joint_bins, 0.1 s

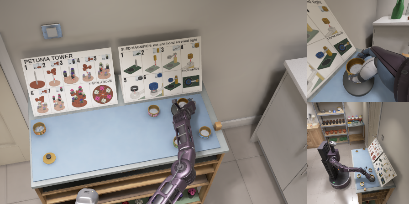R joints 110 42 -121 53 -104 36 -75, 736 -380 72, 65 33 -68, 45 -89 0, 51, tips 13 8 105, 20 71 105, 6 72 105, -9 35 47, -18 35 43. Torso joints 459. Base. Camera -326 -176 1551, 58 -3 -81, 1 -100 5

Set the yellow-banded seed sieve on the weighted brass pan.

128 127 128 126 129 128 127 118 126 119 129 128 132 128 129 132 129 128 128 128 128 128 128 128 128 128 128
